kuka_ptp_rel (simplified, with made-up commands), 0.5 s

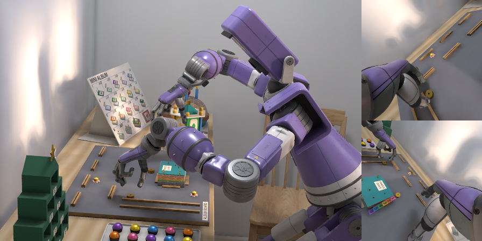R joints 139 54 -92 127 75 -69 53, 479 -104 174, 0 0 -100, 91 42 0, 96, tips 16 -12 123, 24 104 125, 7 106 125, -10 41 66. L joints 83 56 -43 109 55 -75 29, 567 238 70, 0 0 -100, -98 21 0, 38, tips 15 -22 124, 24 -74 125, 6 -75 125, -10 -40 66. Torso joints 328. Base. Camera 365 1854 763, 4 -96 -28, -100 -5 6

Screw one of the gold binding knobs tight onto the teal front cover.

L: PTP_REL {A1 -1.01, A2 -0.23, A3 -0.33, A4 -0.54, A5 -0.90, A6 0.99, A7 0.22}
L: GRIP(25.7)
L: SET_thumb({thumb_x 0.0, thumb_y -11.2, thumb_z -1.4})
L: SET_index({index_x -1.0, index_y 6.4, index_z -0.3})
L: SET_middle({middle_x 0.0, middle_y 2.8, middle_z -1.2})
